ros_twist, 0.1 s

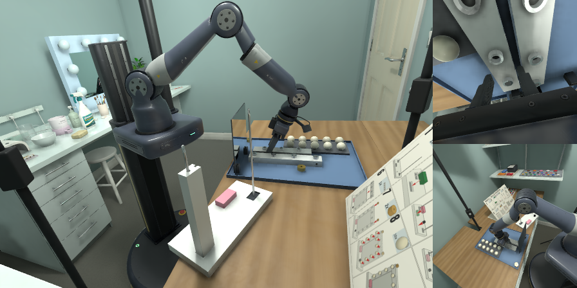R 415 282 41, -39 -17 -91, 41 -91 0, 44. Base. Camera 843 -413 454, -66 62 -43, 72 68 -12

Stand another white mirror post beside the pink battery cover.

twist: {linear: {x: -0.023, y: -0.012, z: -0.051}, angular: {x: 0.00, y: 0.00, z: 0.00}}
gripper: {position: 0.044}
cmd_vel: {linear: {x: 0.000, y: 0.000}, angular: {z: 0.00}}
